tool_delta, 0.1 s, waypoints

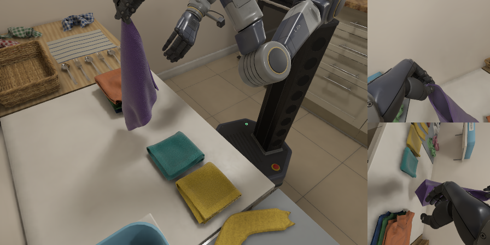R -41 414 734, -67 74 -5, 7 0 -100, 31, tips 15 24 124, 21 70 125, 4 70 125, -12 70 121, -28 72 109. L -142 216 573, -48 88 -6, 71 43 56, 0, tips 15 -38 124, 22 -50 125, 4 -46 125, -12 -47 122, -27 -83 110. Base. Camera 1415, 0 71 70, 100 0 0

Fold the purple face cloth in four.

R500501500t500500500i500501500m500500500r500500501l500500500 L493498498499519499501t507457474i496526485m502512493r500500500l500499500 B500500500
